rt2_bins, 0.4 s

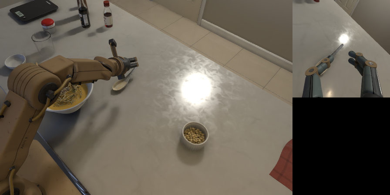R 577 157 121, 72 34 -61, 64 -67 38, 33, tips 0 -24 122, 10 23 123, -10 23 123. Camera 165 -312 693, 47 42 -78, 69 -72 3

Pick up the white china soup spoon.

0 132 138 101 164 155 61 176 128 128 128 128 128 128 128 128 128
